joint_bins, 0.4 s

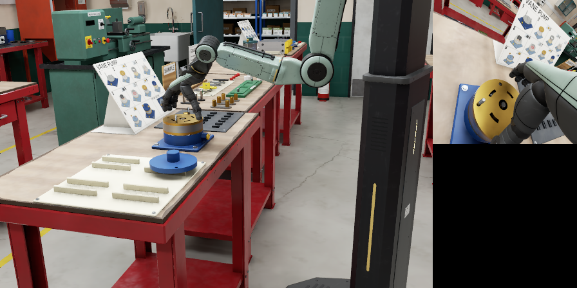R joints -27 1 106 -23 -77 37, 545 172 101, 1 -1 -100, 98 -18 1, 115, tips 20 -33 136, 27 145 136, 5 145 137, -17 146 132. Torso joints 813. Base. Camera -507 1352 490, 58 -76 -30, -80 -60 -2

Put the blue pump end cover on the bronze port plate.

128 134 148 130 104 118 255 128 128 128 128 128 128 128 128 128 128 128 128 128 128 128 128
